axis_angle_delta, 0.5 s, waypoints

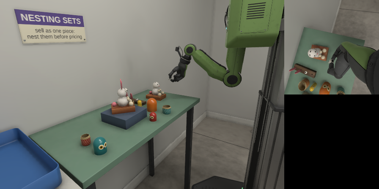R 424 -155 142, 64 49 -59, -16 -67 -73, 3, tips 18 34 106, 18 58 107, 6 45 62, -10 43 56. Base. Camera 181 877 376, 38 -88 -29, -92 -38 -5

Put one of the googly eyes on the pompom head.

position: 0.0 0.1 0.0; rotation: 0.01 -0.01 1.00 0.5; gripper: 0.0; thumb: 0.0 0.6 -0.3; index: 0.1 -0.6 -0.3; middle: 0.0 0.0 0.1; ring: 0.0 0.0 0.0
base: 0.0 0.0 -3.5
